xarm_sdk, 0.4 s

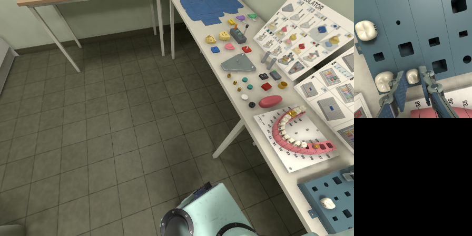R 548 -57 59, 0 0 -100, -97 23 0, 24. Base. Camera -47 192 614, 24 43 -87, 87 -49 0
arm.set_servo_cartesian([547.8, -56.7, 59.4, 179.7, 0.0, -103.2])
arm.set_gripper_position(145)
base.move(0.0, 0.0, 0.0)

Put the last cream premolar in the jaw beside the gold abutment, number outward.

arm.set_servo_cartesian([547.7, -57.0, 63.8, 179.9, 0.0, -103.3])
arm.set_gripper_position(112)
base.move(0.0, -0.2, 0.0)
